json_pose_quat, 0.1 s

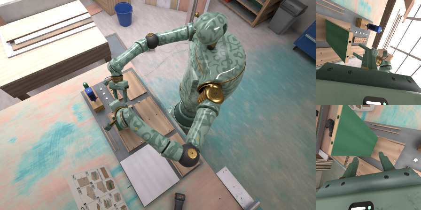R 536 154 242, -11 63 -77, 89 -29 -36, 60. L 540 270 383, 47 -57 -67, 43 -51 74, 0. Base. Camera 336 655 1183, -3 -45 -89, -100 -2 4
{"right": {"position": [0.536, 0.154, 0.242], "rotation": [0.314, -0.791, -0.508, -0.132], "gripper": 0.060}, "left": {"position": [0.540, 0.270, 0.383], "rotation": [0.381, 0.860, 0.312, 0.135], "gripper": 0.000}, "base": [0.000, 0.000, 0.000]}

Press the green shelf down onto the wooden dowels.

{"right": {"position": [0.522, 0.179, 0.272], "rotation": [0.352, -0.855, -0.371, -0.084], "gripper": 0.020}, "left": {"position": [0.540, 0.270, 0.382]}}
